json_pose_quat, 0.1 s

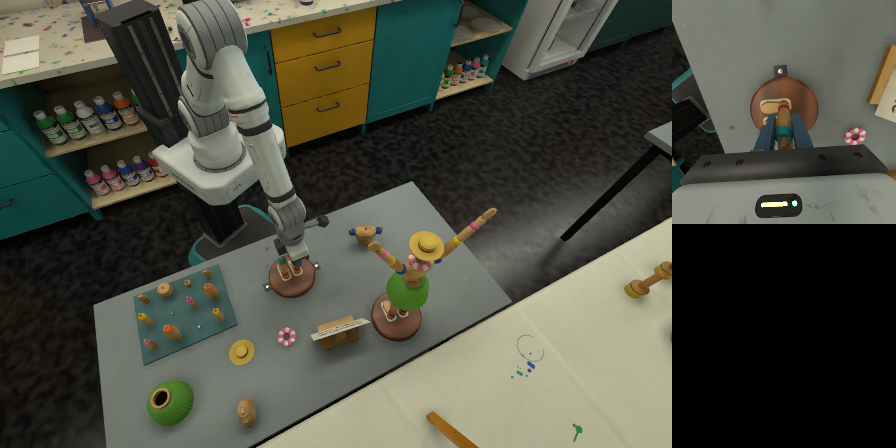R 471 -108 815, 0 0 -100, 90 -43 0, 22. Base. Camera 843 -414 1662, -35 46 -82, 79 61 1
{"arm": {"position": [0.471, -0.108, 0.815], "rotation": [0.000, 0.847, 0.532, 0.000], "gripper": 0.022}, "base": [0.000, 0.000, 0.000]}

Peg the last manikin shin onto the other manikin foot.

{"arm": {"position": [0.471, -0.108, 0.814], "rotation": [0.001, 0.847, 0.532, 0.000], "gripper": 0.050}}
